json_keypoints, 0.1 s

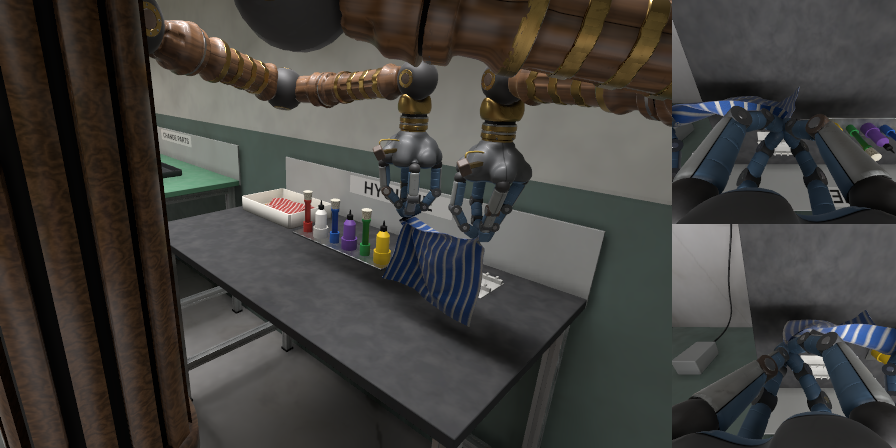R 535 -257 254, 0 0 -100, 70 71 0, 0, tips 0 0 179, 16 4 174, 3 10 169, -8 9 183. L 533 -72 253, 0 0 -100, -71 70 0, 0, tips 0 4 175, 12 -1 170, 0 -14 171, -14 -4 176. Base. Camera -197 -595 529, 66 68 -33, 72 -69 2
{"right": {"points": [534.5, -257.5, 374.1, 527.7, -264.5, 254.1, 541.8, -250.3, 254.1], "thumb": [0.0, -0.1, 179.2], "index": [16.1, 4.4, 174.4], "middle": [3.4, 10.3, 168.6], "ring": [-8.3, 9.0, 182.7]}, "left": {"points": [533.3, -72.6, 373.4, 526.3, -65.3, 253.4, 540.5, -79.4, 253.4], "thumb": [0.0, 4.3, 175.3], "index": [12.2, -0.9, 169.6], "middle": [0.4, -13.8, 170.7], "ring": [-14.2, -3.9, 176.0]}, "base": [0.0, 0.0, 0.000]}

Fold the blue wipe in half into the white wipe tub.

{"right": {"points": [534.4, -258.1, 388.1, 527.7, -265.1, 268.1, 541.7, -250.9, 268.1], "thumb": [0.0, 32.3, 156.3], "index": [-16.3, -0.4, 150.7], "middle": [0.3, -8.3, 155.0], "ring": [42.9, -0.2, 141.5]}, "left": {"points": [533.9, -71.9, 362.6, 526.9, -64.6, 242.6, 541.1, -78.7, 242.6], "thumb": [0.0, -18.7, 157.3], "index": [-7.1, 0.2, 155.3], "middle": [0.1, 8.7, 154.7], "ring": [22.0, 0.2, 148.0]}}
